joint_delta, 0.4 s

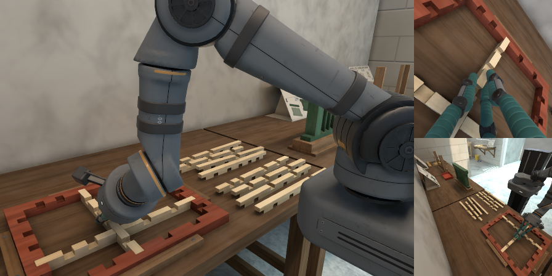R joints -94 54 52 121 59 -53 98, 518 355 30, 78 -1 -63, 63 -1 78, 21. Torso joints 714. Base. Camera -52 563 397, 70 -64 -31, -67 -74 1

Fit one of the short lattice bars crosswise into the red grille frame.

R499501503499499498503511
